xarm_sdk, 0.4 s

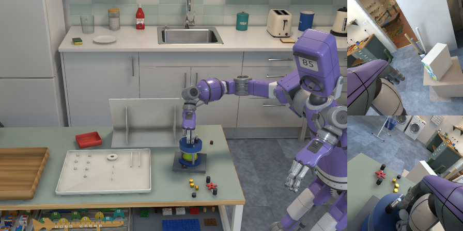R 510 -322 141, 0 0 -100, 34 94 0, 20, tips 15 29 124, 24 64 125, 6 64 125, -10 42 56. L 361 385 397, 0 0 -100, -94 -34 0, 96, tips 15 12 123, 21 -106 124, 4 -106 125, -13 -107 122. Base. Camera 1018 1305 1169, -22 -86 -47, -97 24 2
right.set_servo_cartesian([510.2, -321.9, 141.4, -180.0, 0.2, 160.1])
right.set_gripper_position(176)
right.move_thumb(15.0, 29.3, 124.0)
right.move_index(24.0, 64.4, 125.2)
right.move_middle(6.2, 63.9, 124.7)
right.move_ring(-9.8, 42.3, 56.2)
left.set_servo_cartesian([361.5, 385.0, 396.8, -179.9, 0.0, -70.0])
left.set_gripper_position(850)
left.move_thumb(15.0, 12.0, 123.1)
left.move_index(21.1, -105.7, 124.2)
left.move_middle(4.0, -106.2, 125.3)
left.move_ring(-12.6, -106.9, 121.5)
base.move(0.0, 0.0, 0.0)

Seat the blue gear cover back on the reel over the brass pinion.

right.set_servo_cartesian([510.2, -322.1, 140.4, -179.9, 0.2, 160.1])
right.set_gripper_position(342)
right.move_thumb(15.0, 18.0, 123.9)
right.move_index(22.9, 75.0, 125.1)
right.move_middle(6.2, 70.5, 124.7)
right.move_ring(-9.8, 40.2, 65.4)
left.set_servo_cartesian([361.5, 385.1, 397.1, -179.9, 0.0, -70.0])
base.move(-0.1, 0.0, 0.0)
